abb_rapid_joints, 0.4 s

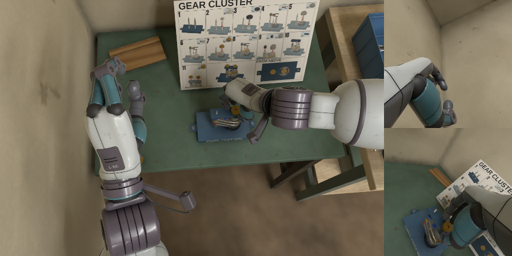R joints 81 42 -90 108 43 -59 57, 676 -53 996, 3 0 -100, 93 36 3, 28, tips 21 33 153, 34 82 155, 9 83 154. L joints 23 15 -2 135 1 -34 34, 644 194 1386, 95 -28 -15, -22 -23 -95, 14, tips 24 -34 133, 26 -83 135, 9 -54 93. Torso joints 568. Camera 369 153 1849, 32 -8 -95, -26 -97 -1
T_ROB_R: MoveAbsJ [80.6,42.1,-90.0,108.5,43.2,-59.0,56.7], vmax, fine, tool0;
T_ROB_R: g_MoveTo 28.3;
T_ROB_R: Set_thumb [21.2,33.4,153.2];
T_ROB_R: Set_index [33.5,81.6,154.7];
T_ROB_R: Set_middle [9.2,82.5,154.2];
T_ROB_L: MoveAbsJ [23.2,14.9,-1.8,135.2,0.6,-33.8,34.4], vmax, fine, tool0;
T_ROB_L: g_MoveTo 14.2;
T_ROB_L: Set_thumb [24.4,-34.1,132.9];
T_ROB_L: Set_index [25.6,-83.1,134.7];
T_ROB_L: Set_middle [8.6,-54.3,92.8];
Set_torso [568.1];

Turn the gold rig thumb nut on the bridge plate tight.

T_ROB_R: g_MoveTo 5.2;
T_ROB_R: Set_thumb [21.3,39.0,153.2];
T_ROB_R: Set_index [33.6,72.9,154.8];
T_ROB_R: Set_middle [9.2,76.2,154.2];
T_ROB_L: g_MoveTo 14.1;
T_ROB_L: Set_thumb [24.3,-34.1,132.9];
T_ROB_L: Set_index [25.5,-82.3,134.6];
T_ROB_L: Set_middle [8.6,-54.4,92.9];
